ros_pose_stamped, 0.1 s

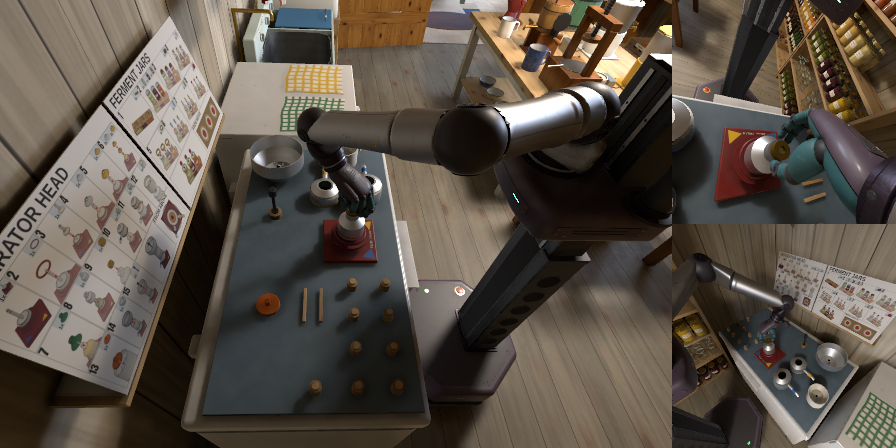R 485 -8 160, 4 -2 -100, -88 47 -4, 36, tips 15 21 124, 24 73 125, 6 72 125, -10 40 66, -21 40 59. Base. Camera 562 585 801, -4 -64 -77, -100 1 4
pose: {position: {x: 0.4847, y: -0.0078, z: 0.1604}, orientation: {x: -0.513, y: 0.858, z: -0.018, w: 0.014}}
gripper: {position: 0.0361}
thumb: {thumb_x: 0.0154, thumb_y: 0.0213, thumb_z: 0.1241}
index: {index_x: 0.0236, index_y: 0.0726, index_z: 0.1251}
middle: {middle_x: 0.0064, middle_y: 0.0723, middle_z: 0.1254}
ring: {ring_x: -0.0098, ring_y: 0.0402, ring_z: 0.0662}
little: {little_x: -0.0212, little_y: 0.0396, little_z: 0.0592}
base: {forward: 0.0000, left: 0.0000, turn_left: 0.000}

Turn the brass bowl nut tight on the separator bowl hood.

pose: {position: {x: 0.4858, y: -0.0067, z: 0.1598}, orientation: {x: -0.747, y: 0.664, z: -0.019, w: 0.006}}
gripper: {position: 0.0358}
thumb: {thumb_x: 0.0154, thumb_y: 0.0215, thumb_z: 0.1240}
index: {index_x: 0.0236, index_y: 0.0725, index_z: 0.1251}
middle: {middle_x: 0.0063, middle_y: 0.0728, middle_z: 0.1255}
ring: {ring_x: -0.0099, ring_y: 0.0404, ring_z: 0.0655}
little: {little_x: -0.0218, little_y: 0.0396, little_z: 0.0587}
base: {forward: -0.0001, left: 0.0002, turn_left: 0.000}
